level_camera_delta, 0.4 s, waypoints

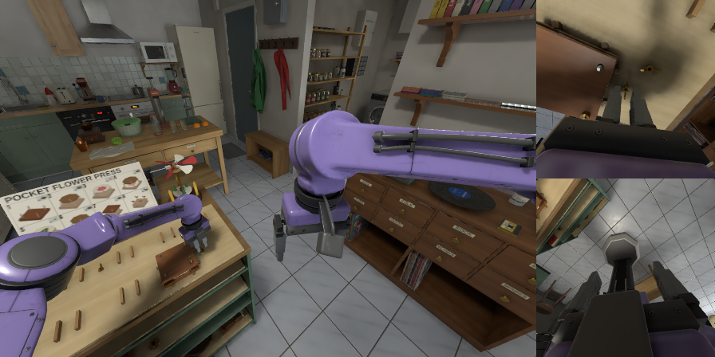R 73 309 214, 0 100 0, 99 0 14, 94. L -265 629 447, 0 100 0, 66 0 75, 19. Camera 1536, 0 57 82, 100 0 0

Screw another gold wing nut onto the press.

R500500500500500500500 L500515500500496500500
